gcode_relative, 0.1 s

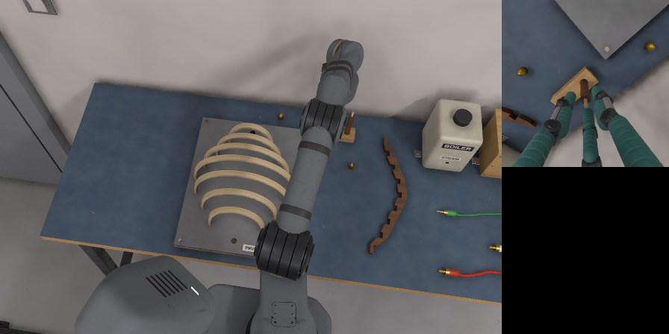R 743 -71 104, 8 -1 -100, 0 100 -1, 30. Base. Camera -141 31 1400, 46 7 -88, 15 -99 0

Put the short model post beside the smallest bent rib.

G91 G1 X0.4 Y0.2 Z-5.7
